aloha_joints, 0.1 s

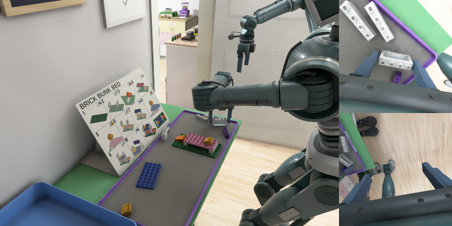R joints -29 129 30 120 118 -69 44, 380 -276 229, 0 0 -100, 0 -100 0, 110. L joints 77 10 -97 93 -103 81 25, 394 -33 37, 0 -1 -100, -87 -49 1, 73. Torso joints 390. Base. Camera 54 998 675, 45 -75 -49, -86 -51 -1
[1.349, 0.174, -1.699, 1.629, -1.795, 1.407, 0.428, 0.67, -0.510, 2.257, 0.517, 2.088, 2.056, -1.210, 0.774, 1.00, 0.390, 0.000, 0.000, 0.000]

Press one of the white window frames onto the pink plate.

[1.349, 0.173, -1.699, 1.626, -1.794, 1.407, 0.427, 0.47, -0.511, 2.257, 0.517, 2.087, 2.056, -1.210, 0.774, 1.00, 0.390, 0.000, 0.000, 0.000]
